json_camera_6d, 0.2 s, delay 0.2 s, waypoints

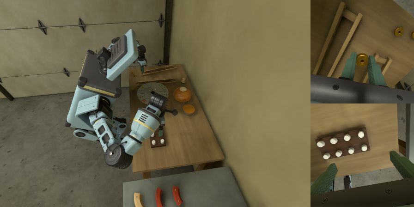R 21 130 885, 1 67 74, 14 74 -66, 110. L -122 -312 1430, 1 66 75, -43 -67 60, 24. Base. Camera 1769, 0 -67 -74
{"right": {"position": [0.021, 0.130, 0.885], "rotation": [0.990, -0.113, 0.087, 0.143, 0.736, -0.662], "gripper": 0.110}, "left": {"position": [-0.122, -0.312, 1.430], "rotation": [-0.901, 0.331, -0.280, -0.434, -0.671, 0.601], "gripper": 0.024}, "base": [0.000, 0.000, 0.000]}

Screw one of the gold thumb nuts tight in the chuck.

{"right": {"position": [0.021, 0.130, 0.885], "rotation": [0.990, -0.109, 0.094, 0.143, 0.735, -0.663], "gripper": 0.110}, "left": {"position": [-0.084, -0.271, 1.346], "rotation": [-0.711, 0.529, -0.463, -0.703, -0.521, 0.485], "gripper": 0.002}, "base": [0.000, -0.001, 0.001]}
